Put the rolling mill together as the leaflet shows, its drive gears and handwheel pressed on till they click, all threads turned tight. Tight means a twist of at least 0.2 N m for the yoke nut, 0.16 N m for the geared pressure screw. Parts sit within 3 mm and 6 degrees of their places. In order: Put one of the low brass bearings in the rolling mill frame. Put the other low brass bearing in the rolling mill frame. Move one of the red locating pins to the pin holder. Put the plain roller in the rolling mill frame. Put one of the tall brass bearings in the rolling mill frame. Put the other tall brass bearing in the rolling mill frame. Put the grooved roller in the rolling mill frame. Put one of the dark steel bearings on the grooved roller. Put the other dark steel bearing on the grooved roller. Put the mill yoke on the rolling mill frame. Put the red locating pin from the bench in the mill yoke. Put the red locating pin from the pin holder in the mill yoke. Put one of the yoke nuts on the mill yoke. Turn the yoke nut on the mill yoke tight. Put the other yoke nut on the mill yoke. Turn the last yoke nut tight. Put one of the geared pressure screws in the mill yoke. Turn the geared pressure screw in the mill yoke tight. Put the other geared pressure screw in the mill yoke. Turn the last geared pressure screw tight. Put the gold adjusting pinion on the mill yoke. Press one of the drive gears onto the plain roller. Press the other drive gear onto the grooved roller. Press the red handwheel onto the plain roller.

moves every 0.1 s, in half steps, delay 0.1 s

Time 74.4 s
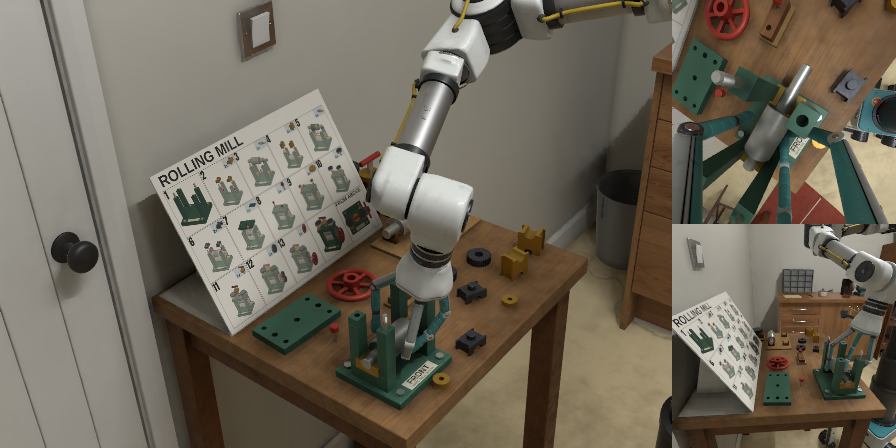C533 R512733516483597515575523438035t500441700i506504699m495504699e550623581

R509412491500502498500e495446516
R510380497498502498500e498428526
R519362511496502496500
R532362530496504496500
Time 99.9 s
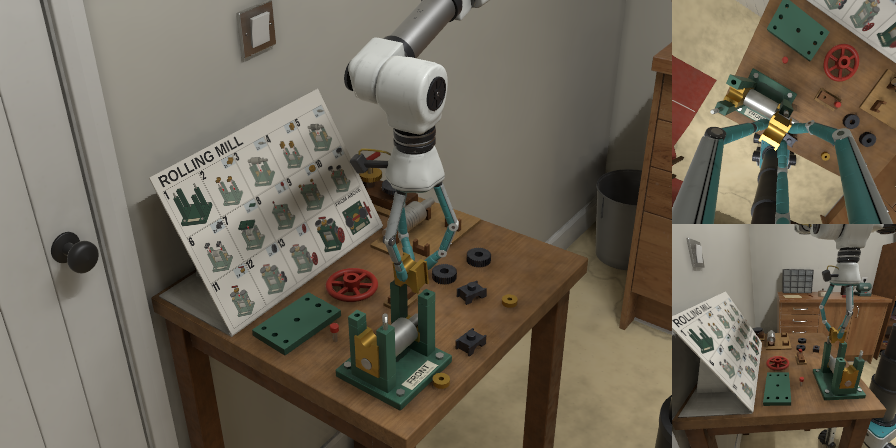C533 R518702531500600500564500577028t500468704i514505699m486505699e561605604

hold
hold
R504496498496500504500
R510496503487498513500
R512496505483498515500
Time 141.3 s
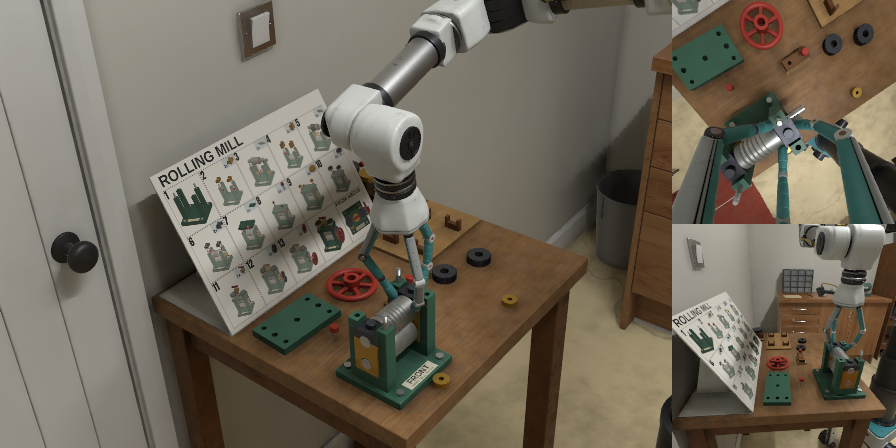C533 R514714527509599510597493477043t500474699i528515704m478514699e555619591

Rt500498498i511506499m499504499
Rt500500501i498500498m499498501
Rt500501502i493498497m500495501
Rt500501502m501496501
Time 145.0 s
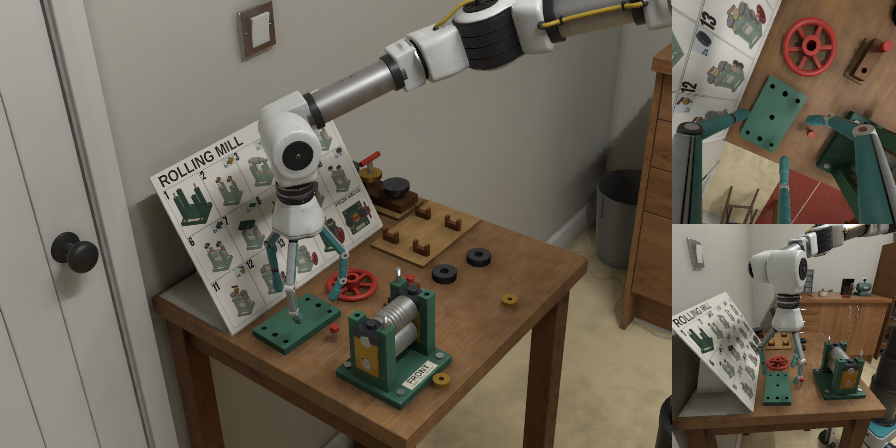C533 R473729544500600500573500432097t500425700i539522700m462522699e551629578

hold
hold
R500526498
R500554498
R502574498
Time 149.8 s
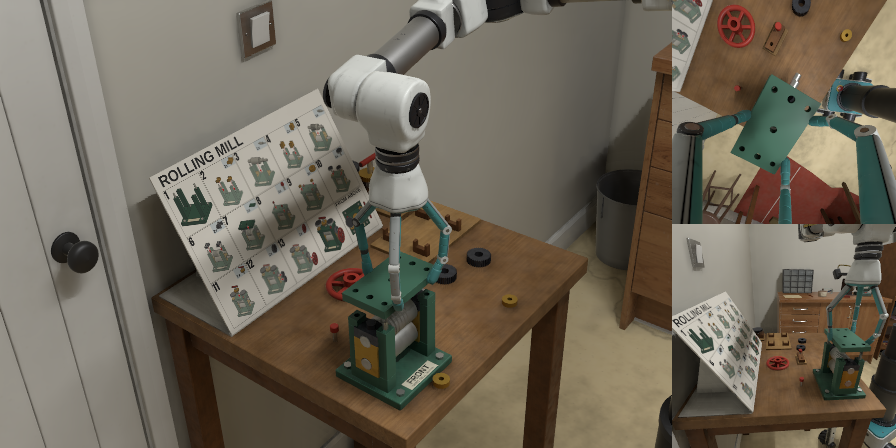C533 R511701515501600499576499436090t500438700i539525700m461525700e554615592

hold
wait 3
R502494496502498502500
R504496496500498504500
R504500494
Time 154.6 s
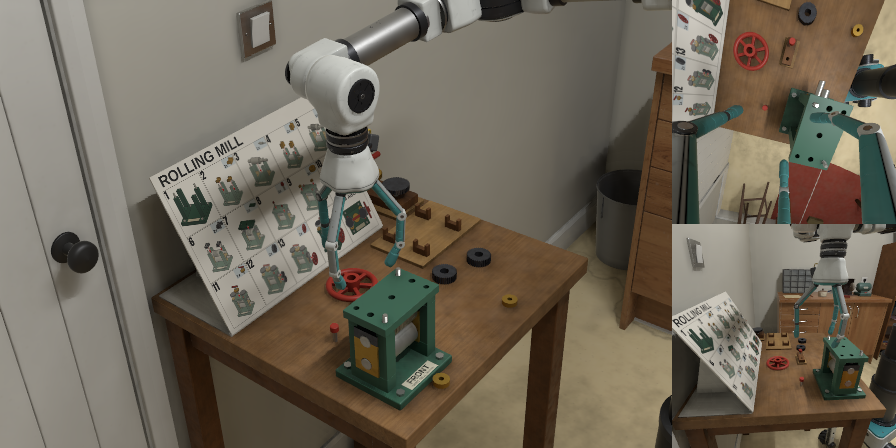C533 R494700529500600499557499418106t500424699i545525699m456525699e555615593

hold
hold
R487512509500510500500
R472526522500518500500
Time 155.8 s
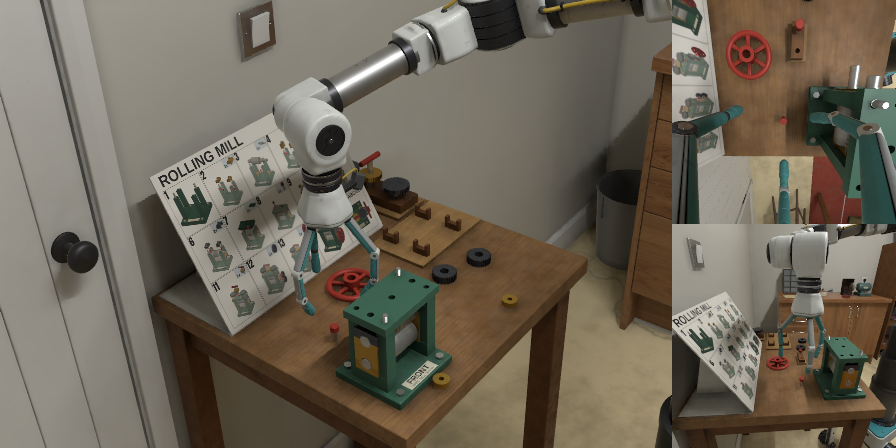C533 R484722537501600500535500406106t500424699i545525699m456525699e554626587

hold
R502502498
hold
hold
Rt500513500i490495500m511493500
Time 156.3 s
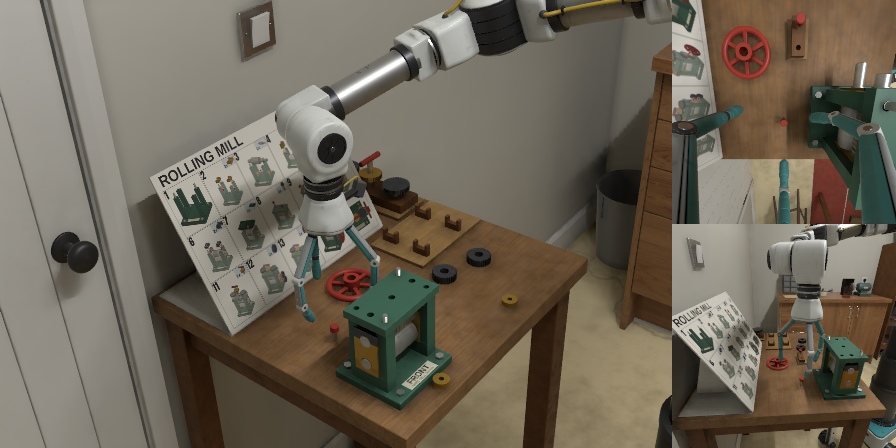C533 R484723537500600500535500406106t500424699i545525699m456525699e554627587

Rt500527502i484491501m516491501
Rt500527501i484491501m516491501
Rt500523500i485492500m515491500
Rt500521499i485492499m514492499
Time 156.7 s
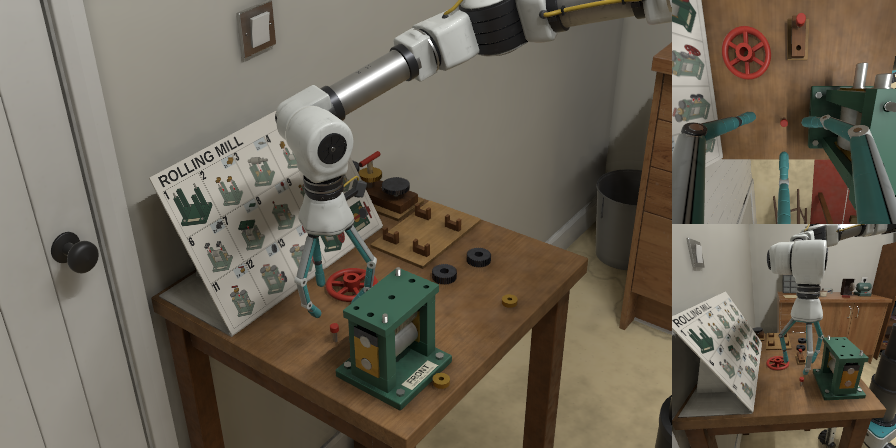C533 R484723537500600500535500406068t500449701i531517700m470517700e554627587

Rt500518499
Rt500517500
Rt500513500
hold
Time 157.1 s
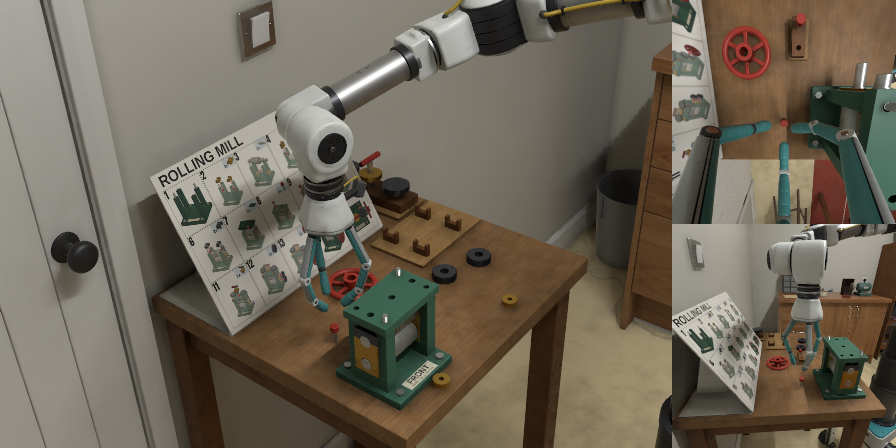C533 R484723537500600500535500406028t500476700i516509699m484509699e554627587

hold
hold
R502528498
R502558498
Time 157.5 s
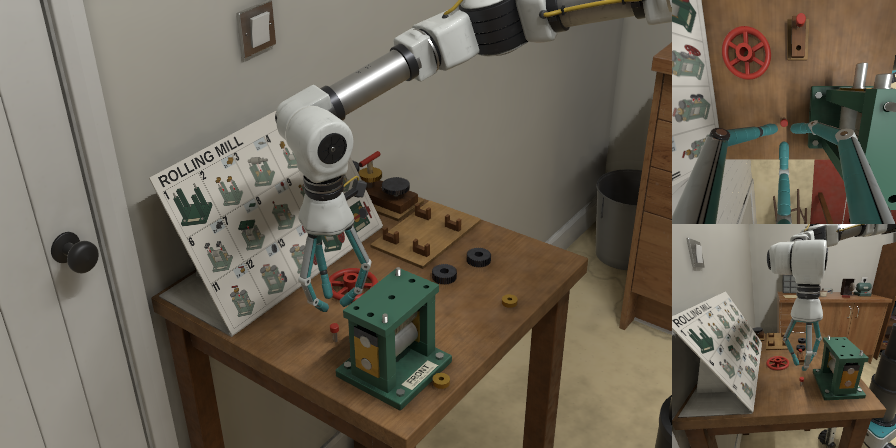C533 R484724537500600500535500406024t500482700i516509699m484509699e554627587

R502578498
R500574498
R502552498
hold
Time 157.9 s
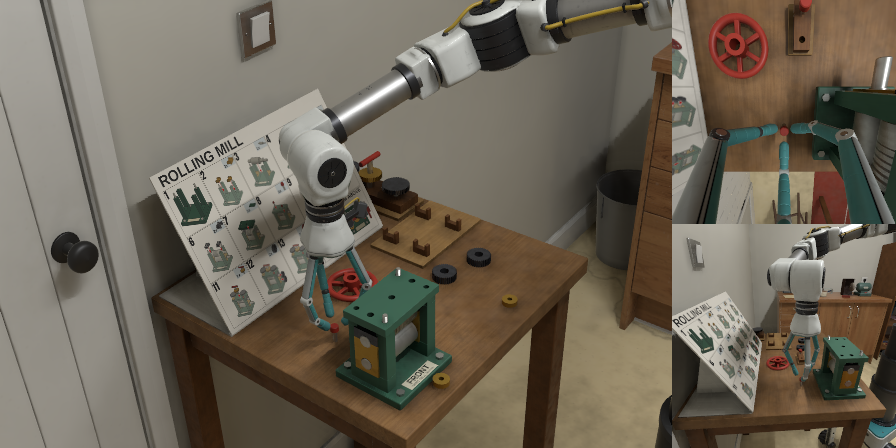C533 R484735537500600500535500406024t500482700i516509699m484509699e555633583

R502510498
hold
hold
hold
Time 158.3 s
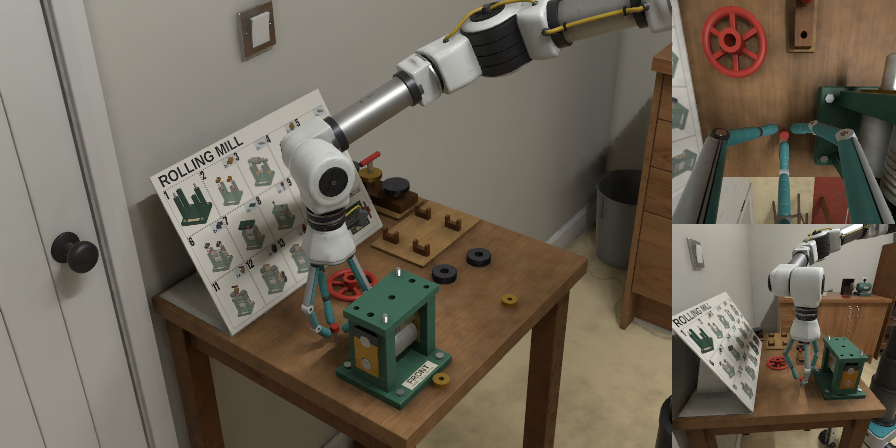C533 R484737537500600500535500406024t500482700i516509699m484509699e555634583

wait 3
R500496498
hold
hold
Rt500506500i496498500m504498500
hold
Rt500506499i496498500m504498500
Rt500506500i496498500m504497500
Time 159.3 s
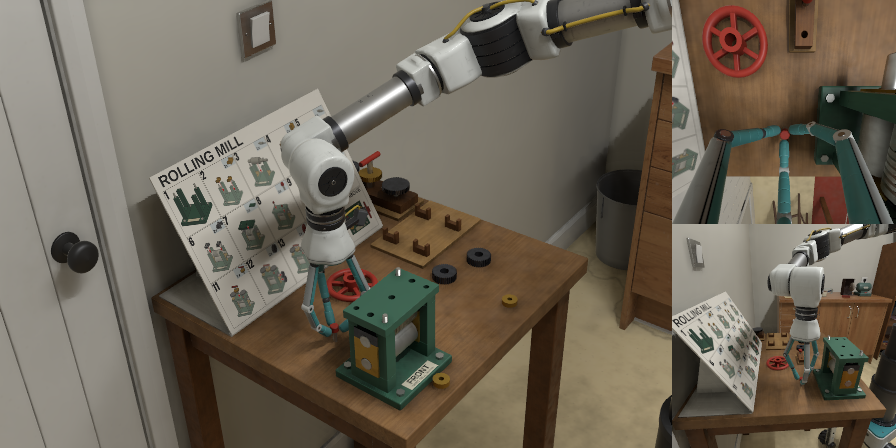C533 R484737537500600500535500406014t500488700i512507699m488507699e555634583

Ri496498500m504497500
Rt500501499i498498499m502499499
Rt500504497i493495497m508496497
Rt500509496i488492495m513493495
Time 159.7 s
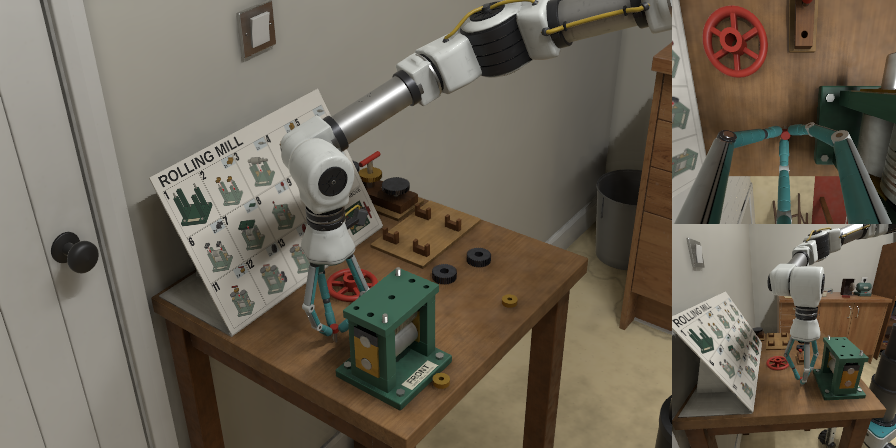C533 R484737537500600500535500406012t500489699i511507699m489506700e555634583

Ri488493495m512493495
Ri488494495
hold
hold
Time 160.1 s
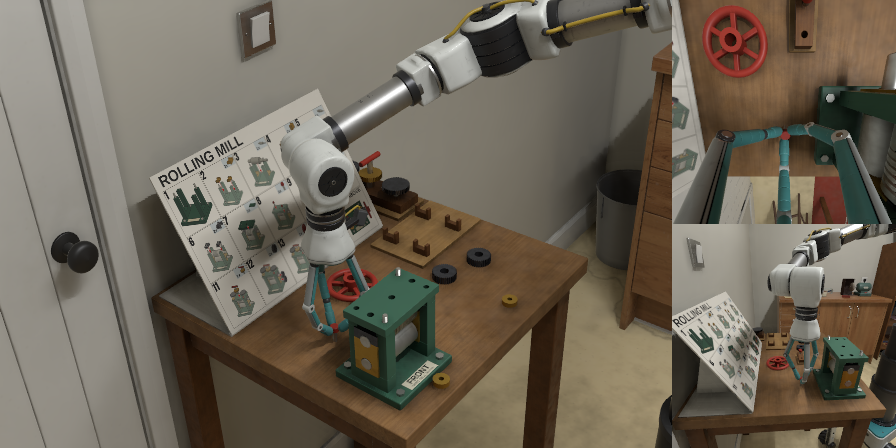C533 R484737537500600500535500406010t500490699i511506699m490506699e555634583

R502474498
R502446496
R502402496502496500500
R506370494502490500500
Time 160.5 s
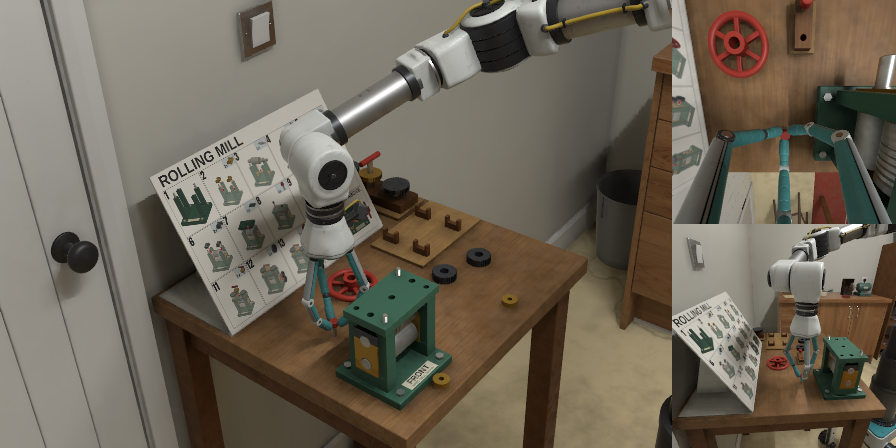C533 R484733537500600500535500406010t500490699i511506699m490506699e555632584

R521348489500478500500
R543344483500468500500
R576356471500456498500
R605376461500450498500
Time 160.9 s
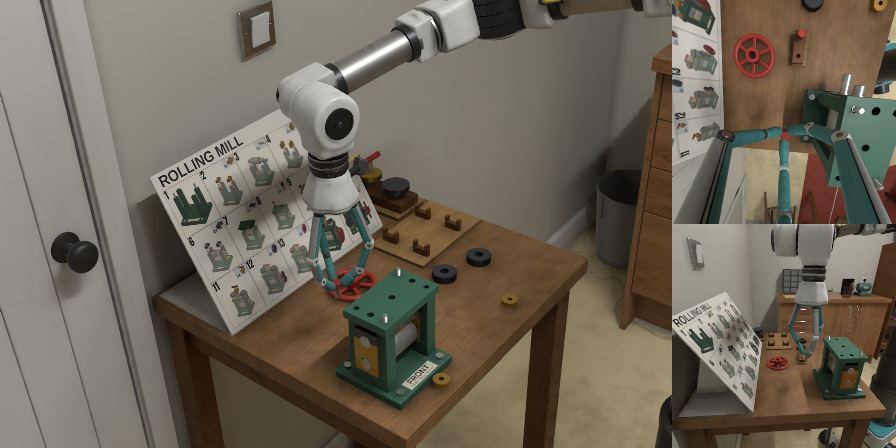C533 R489708535499600500548500412010t500490699i511506699m490506699e556618593

R630400453500448498500
R644422450502448498500
R646452450502456498500e523474538
R634482453500464498500e518490525
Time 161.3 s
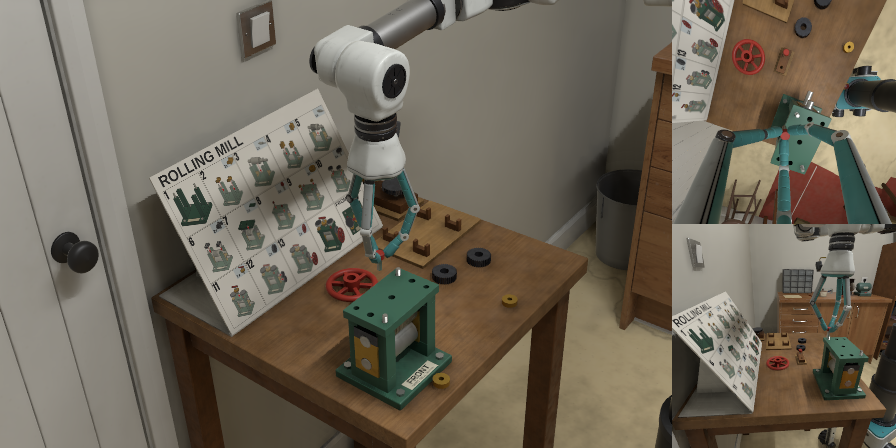C533 R509694528498600500570501429010t500490699i511506699m490506699e560612601

R595514464500478496500e511502515
R554530478e506516504
R523532490
R508524495
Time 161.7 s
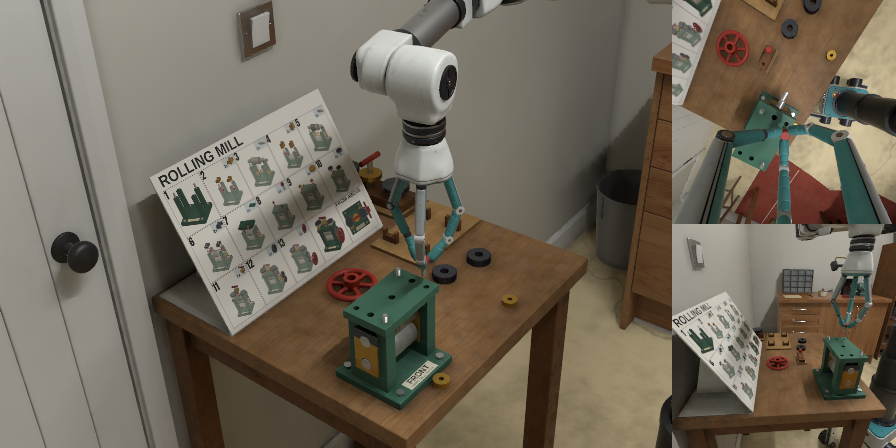C533 R520696524499600500577501436010t500490699i511506699m490506699e561612602

hold
hold
hold
hold
Rt500508497i488495495m512494495
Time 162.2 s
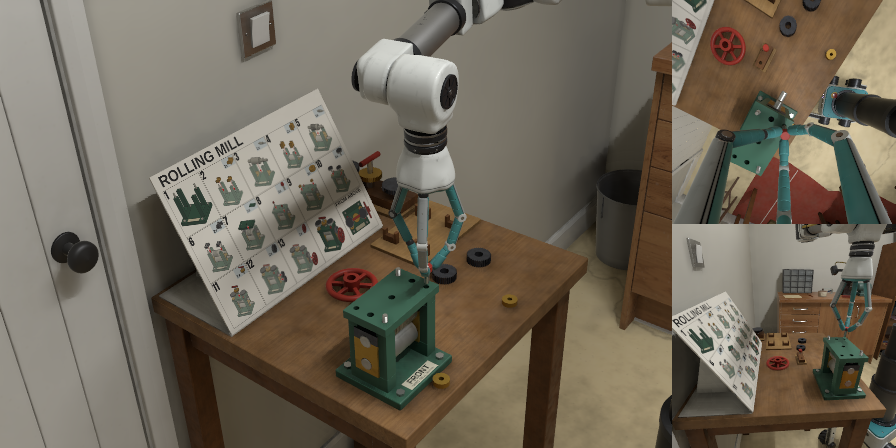C533 R521699524500600500577500436010t500490699i511506699m490506699e561614602

hold
hold
R500498498498500500500
R498498502492500495500
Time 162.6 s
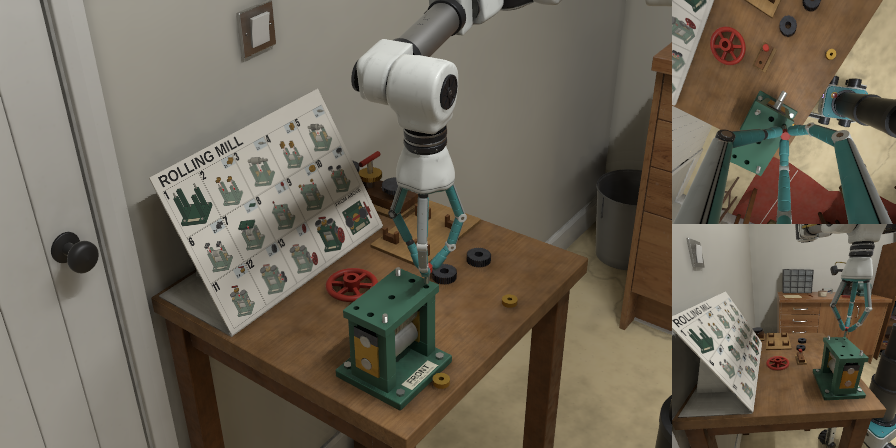C533 R521699524500600500577500436010t500491699i511507699m490506699e561614602

R496498504490500495500
R498498504492500495500
R500500500
R502506496
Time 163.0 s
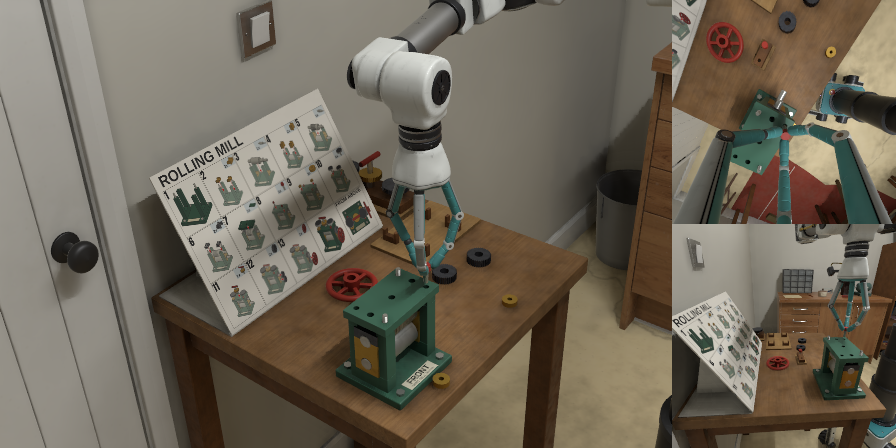C533 R521699525503600496577495436010t500491699i511507699m490506699e563615604

R502510496
R502514496
R502514498
R500512496
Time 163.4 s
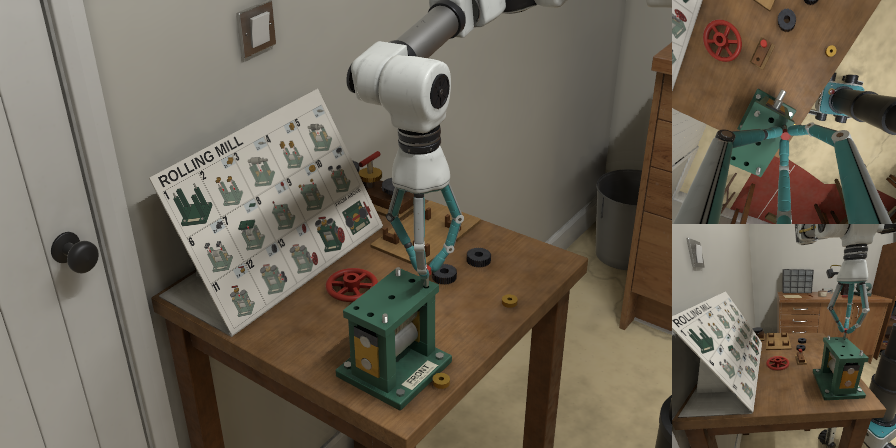C533 R521701524503600496577495436010t500491699i511507699m490506699e563616603

R500512496
R500512496
R502512496
R502512498
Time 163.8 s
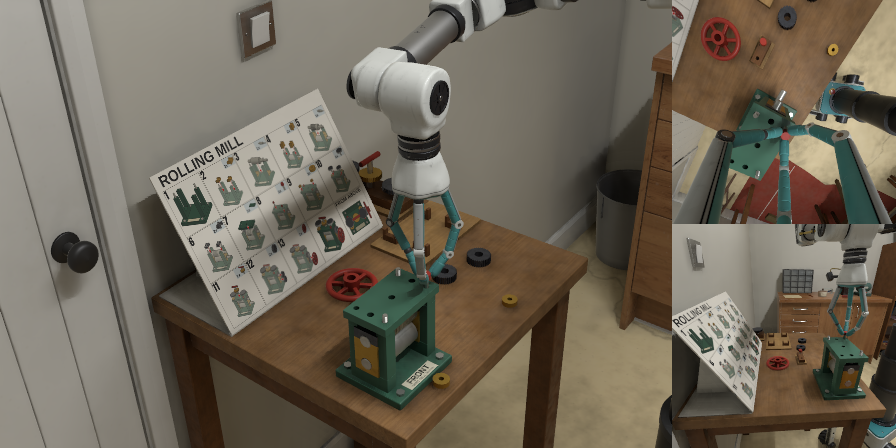C533 R520703524503600496577495436010t500491699i511507699m490506699e563617603

R502512498
R502514498
R502514498t500507498m513494495
hold
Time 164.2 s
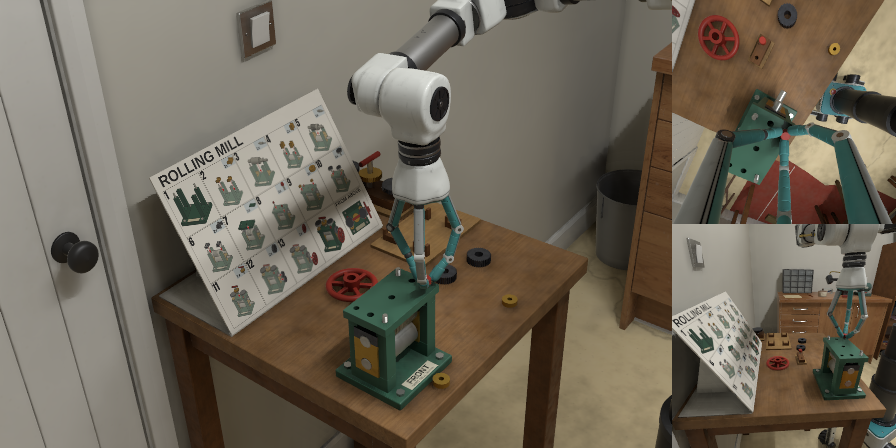C533 R521705524503600496577495436010t500491699i511507699m490506699e563618603

hold
R500500496
hold
hold
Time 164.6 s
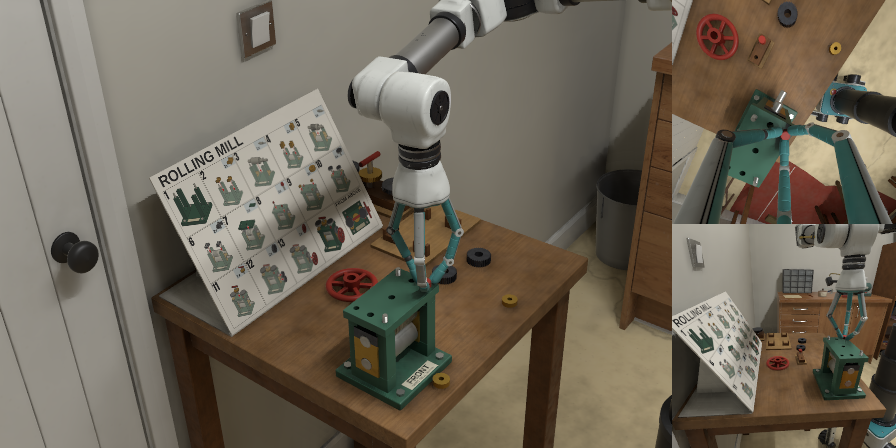C533 R521706524503600496577495436010t500491699i511507699m490507699e563619603

hold
Rt500505498i490496497m510495496
Rt500502500i496498499m504498499
Rt500499500i501500500m499500500
Rt500499500i501501500m499501500
Rt500498500i501501500m499501500
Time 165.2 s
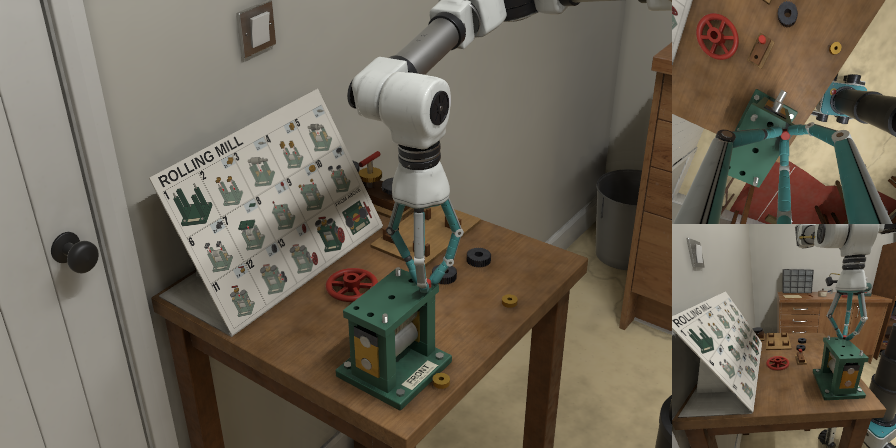C533 R521706524503600496577495436013t500489699i512507699m489507700e563619603

Rt500498500i502501500m498501500
Rt500495500i503502500m497502500
Rt500494500i503502500m497501500
Ri501501500
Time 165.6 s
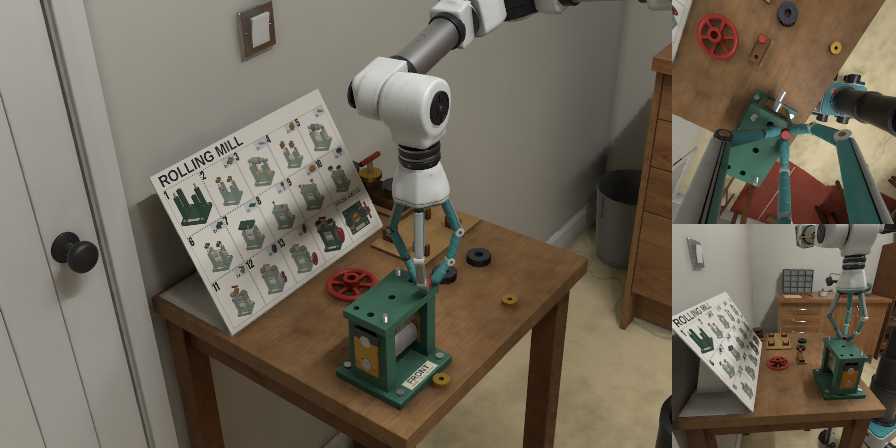C533 R520706524503600496577495436020t500485699i515509699m486509700e563619603

Rm499500500
Rt500498501m499500500
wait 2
R502478498t500497500i501500500m499501499
R500462506
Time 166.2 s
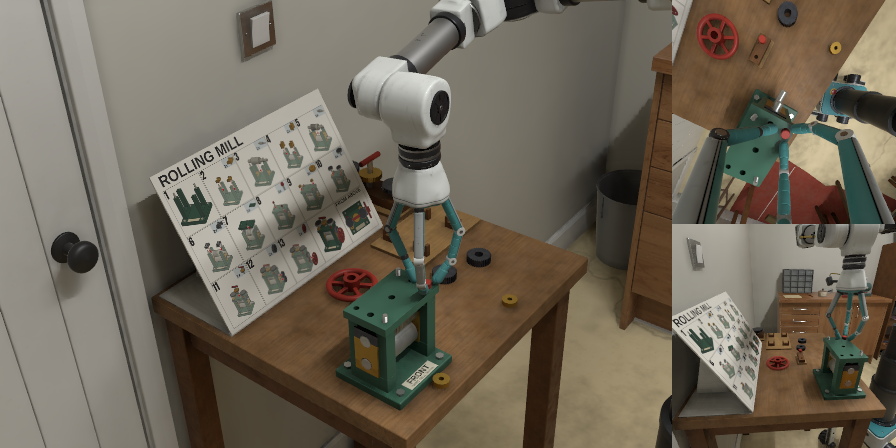C533 R521706524503600496577495436024t500482700i516510699m484509700e563619603

R497462538502506500500t500499500m499501500
R495480578504514500500
R492508614504524500500t500501500
R491530634504532500500
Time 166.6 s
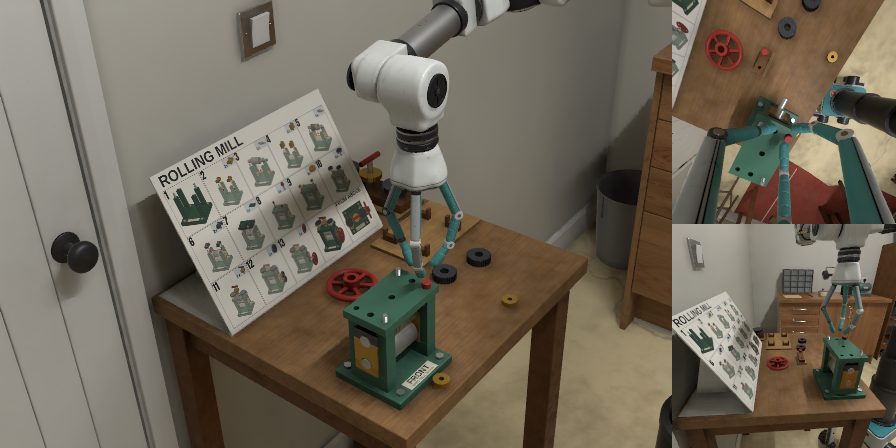C533 R519702534502600497573496432027t500480700i516510699m483510699e567616609

R492548642506536502500
R492556642506538502500
R493564630506536502500e561512546
R492568612506530502500
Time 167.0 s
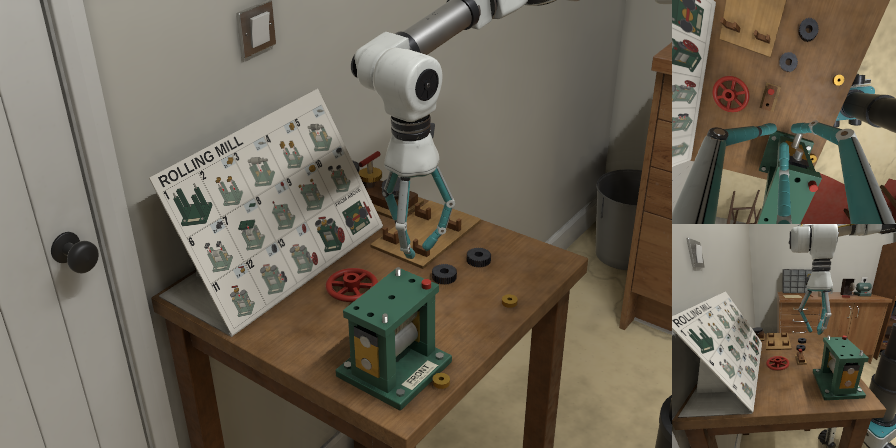C533 R518710556501600499558498419026t500480700i516510699m483510699e578618618

R497564578504520502500
R499554548
R498536522502506502500
R499522508
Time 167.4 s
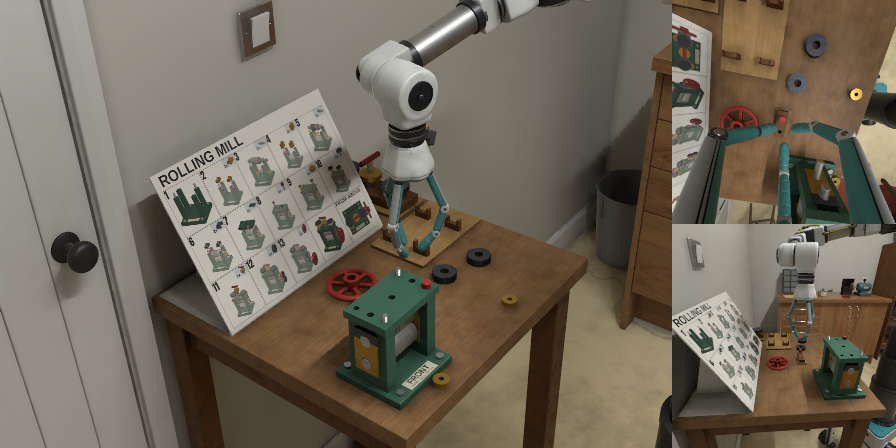C533 R517720567501600500551500414026t500480700i516510699m483510699e582620620

R500510502
hold
hold
hold
hold
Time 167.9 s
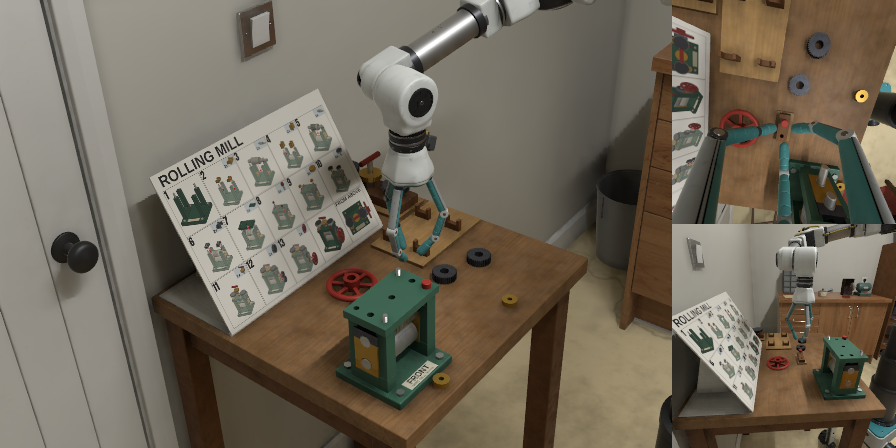C533 R517721567500600500550500413026t500480700i516510699m483510699e582621620

R502528496
R504558498
R504578496
R502576496
R502554498
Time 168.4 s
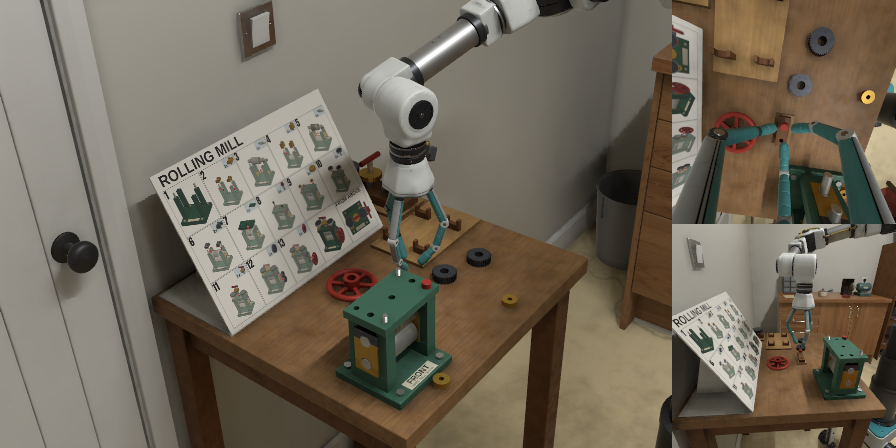C533 R517728567500600500550500413026t500480700i516510699m483510699e582624619

hold
hold
hold
hold
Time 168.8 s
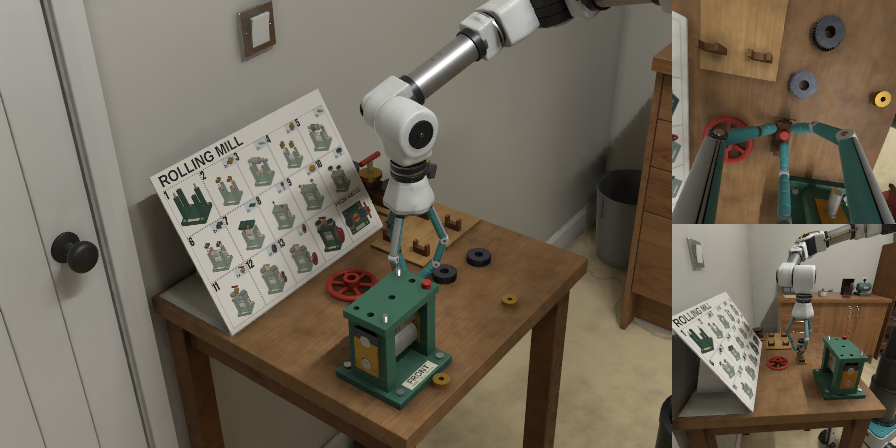C533 R517735567500600500550500413026t500480700i516510699m483510699e582628618

hold
Rt500503500i498499500m502498500
Rt500505500i496498500m504497500
Rt500505500i496498500m504497500
Rt500505500i496498500m504498500
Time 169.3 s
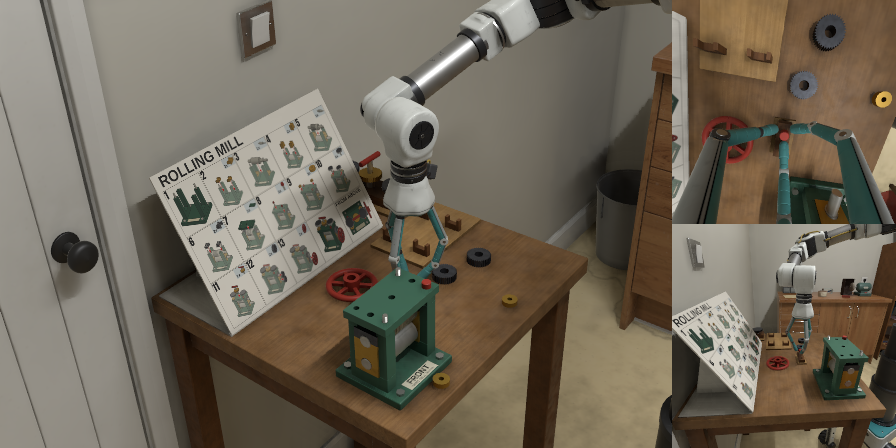C533 R517735567500600500550500413018t500485700i513508699m486508699e582628618

Rt500505500i496497500m504498500
Rt500505500i496497500m504498500
Rt500501500i499499500m501499500
Rt500505498i494496497m507496497
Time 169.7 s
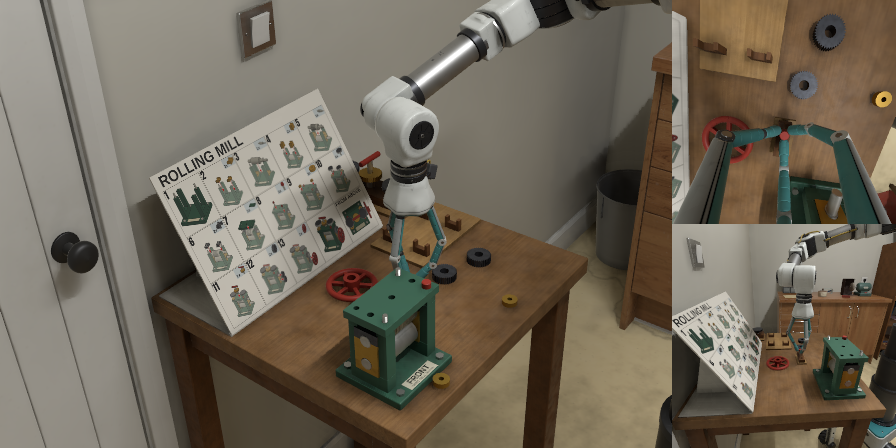C533 R517735567500600500550500413013t500488700i511507700m488507700e582628618

Rt500509496i489493495m512493495
Rt500510496i488493495m512493495
hold
Rt500508497
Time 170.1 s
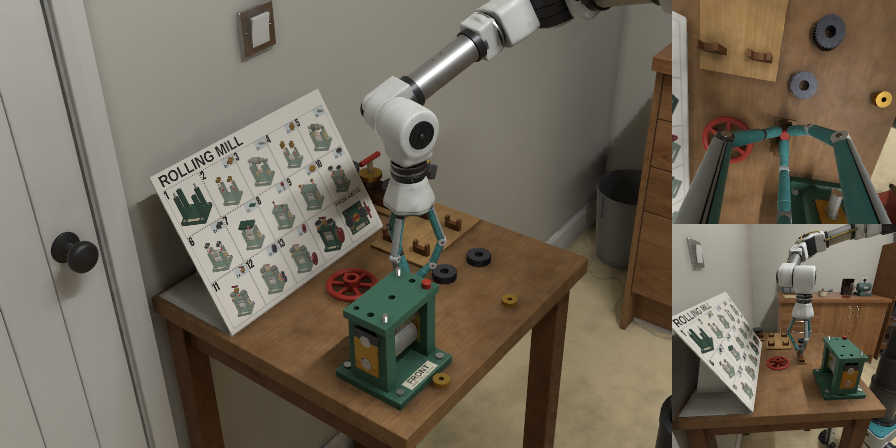C533 R517735567500600500550500413011t500490699i510506699m489506699e582628618

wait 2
R500476496
R500448496
R498406494
R499374488500498500500e505442520
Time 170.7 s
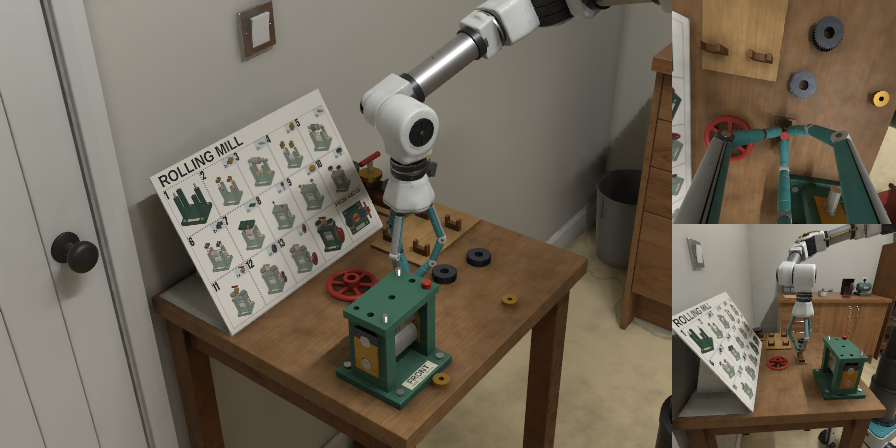C533 R517732567500600500550500413011t500490699i510506699m490506699e582627618

R488356465498494500500e485436507
R476358438500492500500
R463380403500488498500
R450406376500486498500
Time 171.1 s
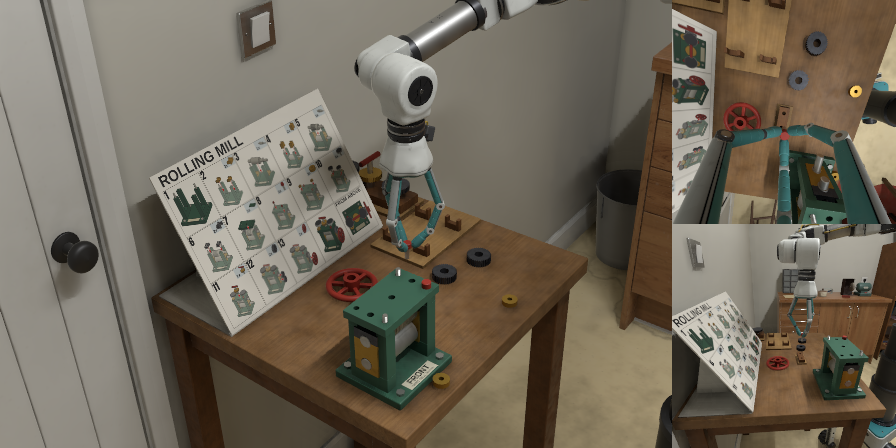C533 R515710562499600500552500415011t500490699i510506699m490506699e578616618

R442432358500484498500
R438446347500484500500
R439456343500486500500
R439460343500486500500
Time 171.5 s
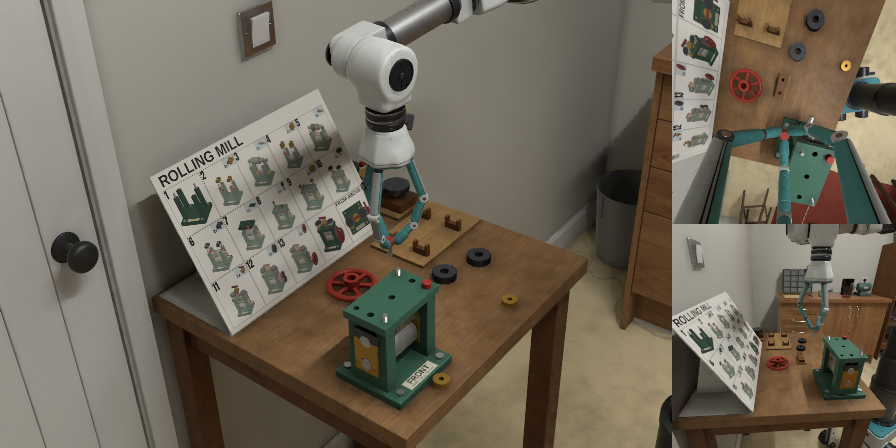C533 R506699541500600500559500419011t500490699i510506699m490506699e562614603

R442468348500488500500
R447480360500490502500
R463502399
R478520440
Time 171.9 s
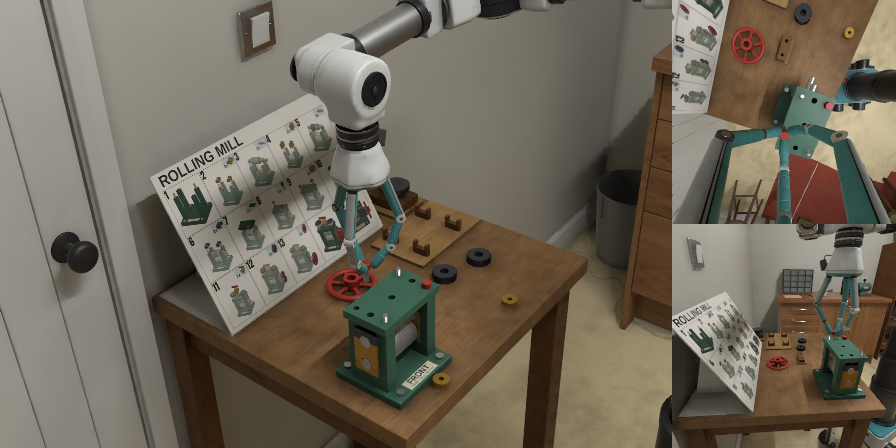C533 R497695520501600500564499423011t500490699i510506699m490506699e552613589

R492524473
R499520490
hold
hold
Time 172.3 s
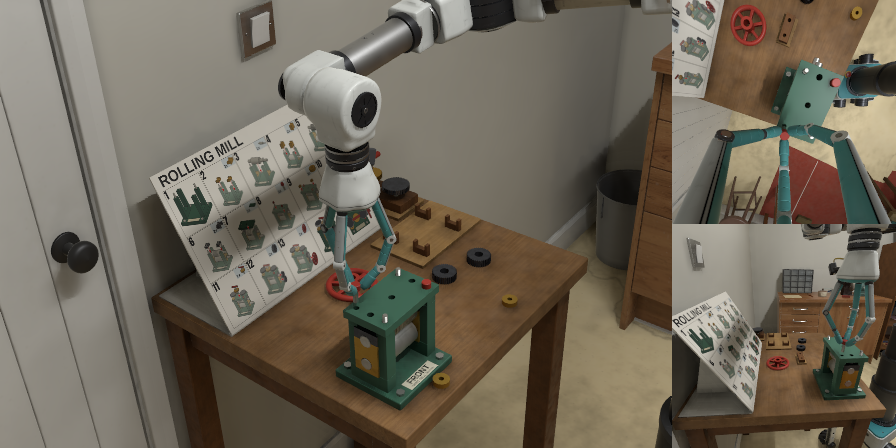C533 R494699513500600500565500424011t500490699i510506699m490506699e549615582

hold
hold
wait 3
R500500498500500496500t500507498i488493495m512492495
R498502500500500494500
